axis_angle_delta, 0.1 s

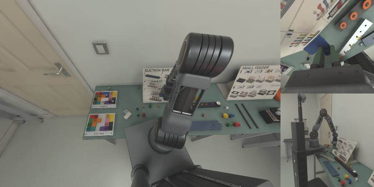R 311 -154 142, 0 -2 -100, -76 -65 1, 20. Base. Camera 7 145 785, 52 -16 -84, -30 -95 0

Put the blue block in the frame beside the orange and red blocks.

position: 1.8 6.8 0.0; rotation: 0.78 0.13 0.62 0.7; gripper: 0.0
base: 0.0 0.0 0.0
